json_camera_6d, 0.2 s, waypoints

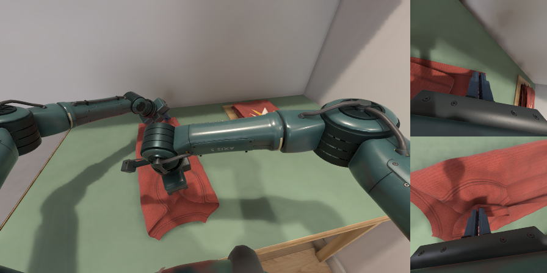R -82 126 474, -1 54 84, -37 -78 50, 4. L -172 -85 754, 32 14 94, 77 -61 -17, 4. Base. Head 11 39. Camera 439, 0 -78 -63
{"right": {"position": [-0.082, 0.126, 0.474], "rotation": [-0.930, 0.305, -0.206, -0.368, -0.781, 0.504], "gripper": 0.004}, "left": {"position": [-0.172, -0.085, 0.754], "rotation": [-0.553, -0.778, 0.299, 0.771, -0.614, -0.172], "gripper": 0.004}, "base": [0.000, 0.000, 0.000], "head": [0.199, 0.682]}

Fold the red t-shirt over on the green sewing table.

{"right": {"position": [-0.090, 0.127, 0.471], "rotation": [-0.930, 0.305, -0.206, -0.368, -0.782, 0.504], "gripper": 0.006}, "left": {"position": [-0.176, -0.084, 0.753], "rotation": [-0.562, -0.771, 0.299, 0.763, -0.623, -0.172], "gripper": 0.006}, "base": [0.000, 0.000, 0.000], "head": [0.199, 0.682]}
